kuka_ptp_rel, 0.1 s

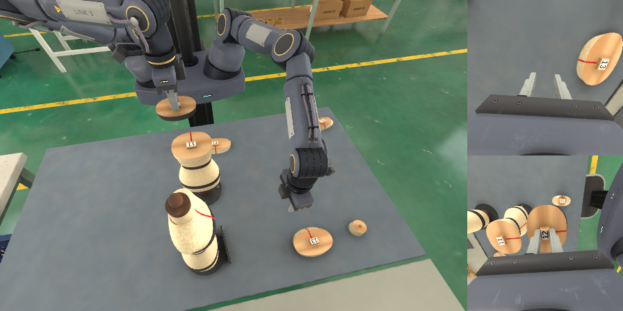R joints 8 46 65 91 -52 90 -25, 432 -32 301, 0 -1 -100, -100 -2 0, 17. L joints 14 75 23 38 -45 72 -77, 672 263 55, 0 -1 -100, 100 8 -1, 37. Torso joints 588. Base. Camera 913 55 691, -58 9 -81, 17 99 -2

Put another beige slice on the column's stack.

R: PTP_REL {A1 -0.14, A2 0.21, A3 -0.14, A4 -0.28, A5 -0.10, A6 0.08, A7 -0.10}
R: GRIP(0.0)
L: PTP_REL {A1 -0.07, A2 0.40, A3 0.02, A4 -0.78, A5 0.04, A6 0.30, A7 -0.34}
SET_base({forward 4.0, left 1.5, turn_left 0.01})
